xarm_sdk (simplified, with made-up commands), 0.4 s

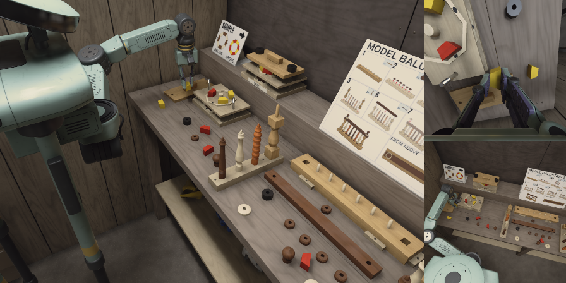R 673 319 104, -1 0 -100, -97 23 1, 20. Base. Camera 113 -821 763, 41 68 -61, 86 -51 0
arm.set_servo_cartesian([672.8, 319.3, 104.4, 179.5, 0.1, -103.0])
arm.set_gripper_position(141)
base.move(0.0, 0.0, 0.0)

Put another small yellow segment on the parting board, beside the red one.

arm.set_servo_cartesian([717.1, 243.8, 117.1, 179.5, 0.0, -110.8])
arm.set_gripper_position(0)
base.move(-0.2, -0.2, 0.0)
